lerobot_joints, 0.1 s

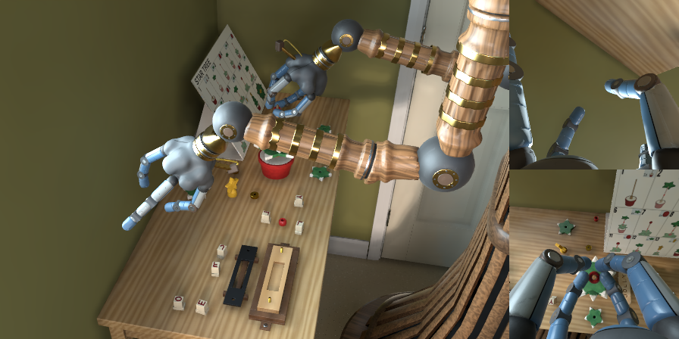R joints 8 -14 -22 115 -1 -62 128, 593 -74 233, 61 19 -76, -30 -84 -45, 23, tips 0 -20 175, 16 0 173, 4 23 176, -22 -3 176. L joints 3 -2 9 103 0 -61 -11, 684 380 220, 62 14 -77, -78 2 -63, 56, tips 0 38 179, 145 0 159, 0 -38 179, -146 0 158. Torso joints 671. Base. Camera 68 1177 1034, 34 -72 -60, -91 -42 0
{"right_j1.pos": 8.4, "right_j2.pos": -13.8, "right_j3.pos": -21.6, "right_j4.pos": 115.0, "right_j5.pos": -0.9, "right_j6.pos": -62.0, "right_j7.pos": 128.0, "right_grip.pos": 12, "right_thumb_x.pos": 0.0, "right_thumb_y.pos": -19.8, "right_thumb_z.pos": 175.1, "right_index_x.pos": 15.5, "right_index_y.pos": 0.0, "right_index_z.pos": 173.3, "right_middle_x.pos": 4.1, "right_middle_y.pos": 22.7, "right_middle_z.pos": 176.2, "right_ring_x.pos": -22.1, "right_ring_y.pos": -3.3, "right_ring_z.pos": 176.2, "left_j1.pos": 3.3, "left_j2.pos": -2.4, "left_j3.pos": 9.3, "left_j4.pos": 103.5, "left_j5.pos": 0.1, "left_j6.pos": -61.2, "left_j7.pos": -10.7, "left_grip.pos": 29, "left_thumb_x.pos": 0.0, "left_thumb_y.pos": 37.8, "left_thumb_z.pos": 178.8, "left_index_x.pos": 144.9, "left_index_y.pos": 0.0, "left_index_z.pos": 158.6, "left_middle_x.pos": 0.2, "left_middle_y.pos": -37.6, "left_middle_z.pos": 179.1, "left_ring_x.pos": -145.6, "left_ring_y.pos": 0.0, "left_ring_z.pos": 157.5, "t1.pos": 670.6, "forward.pos": 0.0, "left.pos": 0.0, "turn_left.pos": 0.0}

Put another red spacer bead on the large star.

{"right_j1.pos": 8.6, "right_j2.pos": -14.2, "right_j3.pos": -21.4, "right_j4.pos": 112.1, "right_j5.pos": -0.6, "right_j6.pos": -58.7, "right_j7.pos": 127.6, "right_grip.pos": 4, "right_thumb_x.pos": 0.0, "right_thumb_y.pos": -19.7, "right_thumb_z.pos": 175.1, "right_index_x.pos": 15.2, "right_index_y.pos": 0.0, "right_index_z.pos": 173.1, "right_middle_x.pos": -0.4, "right_middle_y.pos": 16.4, "right_middle_z.pos": 173.3, "right_ring_x.pos": -16.0, "right_ring_y.pos": 0.3, "right_ring_z.pos": 173.3, "left_j1.pos": 3.3, "left_j2.pos": -2.4, "left_j3.pos": 9.4, "left_j4.pos": 103.5, "left_j5.pos": 0.2, "left_j6.pos": -61.2, "left_j7.pos": -10.7, "left_grip.pos": 29, "left_thumb_x.pos": 0.0, "left_thumb_y.pos": 38.3, "left_thumb_z.pos": 178.5, "left_index_x.pos": 146.4, "left_index_y.pos": 0.0, "left_index_z.pos": 157.9, "left_middle_x.pos": 0.3, "left_middle_y.pos": -37.8, "left_middle_z.pos": 179.2, "left_ring_x.pos": -145.6, "left_ring_y.pos": 0.0, "left_ring_z.pos": 157.4, "t1.pos": 670.6, "forward.pos": 0.1, "left.pos": 0.0, "turn_left.pos": 0.0}
